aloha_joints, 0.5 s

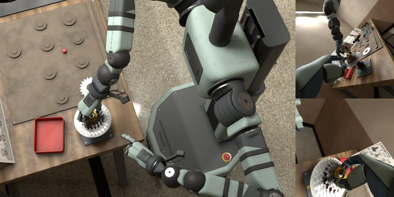R joints 134 2 57 102 43 -1 -11, 499 52 993, -1 -1 -100, 92 39 -1, 34, tips 14 16 104, 20 62 105, 5 63 105, -8 34 51. L joints 122 95 63 133 30 -15 -96, 406 207 998, 27 -39 -88, -50 72 -48, 0, tips 27 -65 79, 24 -93 102, 4 -34 54, -8 -32 49. Torso joints 696. Base. Camera 500 596 2453, -13 -35 -93, -95 31 1
[2.135, 1.655, 1.093, 2.329, 0.531, -0.264, -1.672, 0.00, 0.027, -0.065, 0.079, 0.024, -0.093, 0.102, 0.004, -0.034, 0.054, -0.008, -0.032, 0.049, 2.340, 0.041, 0.987, 1.775, 0.746, -0.024, -0.191, 0.42, 0.014, 0.016, 0.104, 0.020, 0.062, 0.105, 0.005, 0.063, 0.105, -0.008, 0.034, 0.051, 0.696, 0.000, 0.000, 0.000]

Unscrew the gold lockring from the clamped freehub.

[2.136, 1.658, 1.095, 2.325, 0.535, -0.270, -1.672, 0.00, 0.028, -0.066, 0.080, 0.024, -0.093, 0.102, 0.004, -0.034, 0.054, -0.008, -0.032, 0.050, 2.205, 0.189, 0.861, 1.535, 0.227, -0.594, -1.260, 0.23, 0.012, 0.030, 0.102, 0.019, 0.056, 0.104, 0.005, 0.056, 0.103, -0.008, 0.034, 0.049, 0.695, 0.000, 0.000, 0.000]
